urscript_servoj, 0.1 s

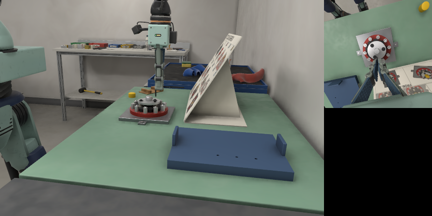R joints -38 37 -21 105 19 42 5, 483 173 961, 0 0 -100, -2 100 0, 3. Torso joints 437. Base. Camera 623 -681 1137, -14 95 -29, 99 15 2
servoj([-0.6552, 0.6453, -0.3727, 1.8304, 0.3334, 0.7324, 0.0813])
rq_move(249)
set_torso([0.437])
set_base([0.000, 0.000, 0.0000])

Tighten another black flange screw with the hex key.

servoj([-0.6540, 0.6367, -0.3948, 1.8593, 0.3541, 0.7113, 0.1102])
rq_move(255)
set_base([0.000, 0.000, 0.0001])
